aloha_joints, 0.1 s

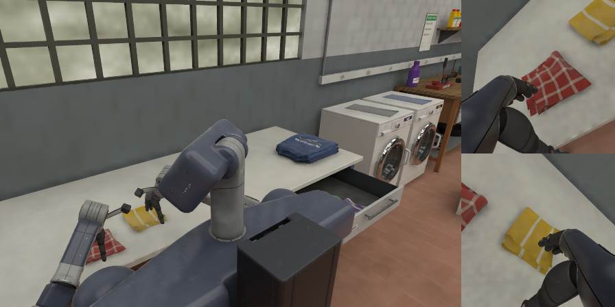R joints 22 70 -61 67 39 -77 35, 669 -141 887, -1 0 -100, 100 -1 -1, 96, tips 15 -13 123, 21 106 124, 3 106 125, -13 107 121, -29 104 102. L joints 21 61 -56 83 29 -88 38, 607 104 888, -1 1 -100, -100 1 1, 96, tips 15 12 123, 21 -105 124, 4 -107 125, -13 -106 121, -27 -102 104. Torso joints 490. Base. Camera -338 300 1611, 71 -58 -40, -64 -77 0
[0.362, 1.067, -0.969, 1.453, 0.498, -1.535, 0.671, 1.00, 0.015, 0.012, 0.123, 0.021, -0.105, 0.124, 0.004, -0.107, 0.125, -0.013, -0.106, 0.121, -0.027, -0.102, 0.104, 0.389, 1.227, -1.064, 1.170, 0.674, -1.336, 0.606, 1.00, 0.015, -0.013, 0.123, 0.021, 0.106, 0.124, 0.003, 0.106, 0.125, -0.013, 0.107, 0.121, -0.029, 0.104, 0.102, 0.490, 0.000, 0.000, 0.000]

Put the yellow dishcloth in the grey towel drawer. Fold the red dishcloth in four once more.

[0.315, 1.059, -1.000, 1.340, 0.475, -1.430, 0.685, 1.00, 0.015, 0.011, 0.123, 0.021, -0.105, 0.124, 0.004, -0.107, 0.125, -0.012, -0.106, 0.121, -0.028, -0.104, 0.103, 0.334, 1.229, -1.084, 1.005, 0.676, -1.210, 0.576, 1.00, 0.015, -0.013, 0.123, 0.021, 0.106, 0.124, 0.004, 0.106, 0.126, -0.013, 0.107, 0.122, -0.029, 0.105, 0.102, 0.490, 0.000, 0.000, 0.000]
